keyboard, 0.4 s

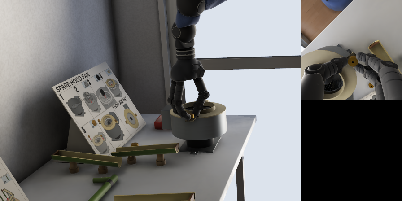R 86 461 1558, 1 100 0, -89 1 -46, 17, tips 0 -21 177, 15 20 178, -15 18 178. Base. Camera 1412, -2 26 97, 100 9 0

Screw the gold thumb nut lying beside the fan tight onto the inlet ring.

> a2 w2 q40 z17 thumb 0 -6 0 index 0 6 0 middle 0 6 0
